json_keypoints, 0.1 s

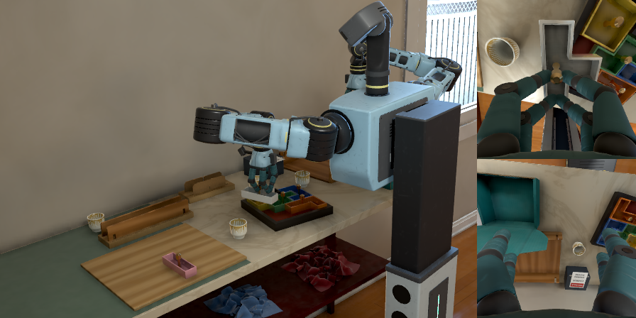R 337 -319 300, 0 0 -100, 0 100 0, 112, tips 19 -66 131, 19 66 131, -19 66 131, -19 -66 131. L 393 111 134, 0 -1 -100, 17 -99 1, 9, tips 19 12 130, 19 -12 130, -19 -5 130, -19 5 130. Base. Camera -835 1349 872, 69 -64 -34, -69 -72 -6
{"right": {"points": [337.7, -319.2, 419.6, 337.3, -385.1, 299.7, 337.4, -253.4, 299.6], "thumb": [18.6, -65.9, 131.2], "index": [18.6, 65.7, 131.2], "middle": [-18.6, 65.7, 131.2], "ring": [-18.6, -65.7, 131.2]}, "left": {"points": [392.3, 112.2, 253.9, 395.3, 97.4, 134.0, 390.5, 125.5, 133.8], "thumb": [18.6, 12.2, 129.8], "index": [18.6, -12.5, 130.1], "middle": [-18.6, -4.9, 130.4], "ring": [-18.6, 4.9, 130.2]}, "base": [0.0, 0.0, 0.000]}

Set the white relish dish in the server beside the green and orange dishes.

{"right": {"points": [337.5, -319.5, 419.5, 337.3, -385.4, 299.5, 337.3, -253.7, 299.5]}, "left": {"points": [384.2, 84.5, 237.4, 381.7, 73.1, 117.6, 385.6, 92.7, 117.3], "thumb": [18.6, -6.0, 121.5], "index": [18.6, 16.3, 114.1], "middle": [-18.6, 23.1, 111.4], "ring": [-18.6, -23.1, 111.2]}}
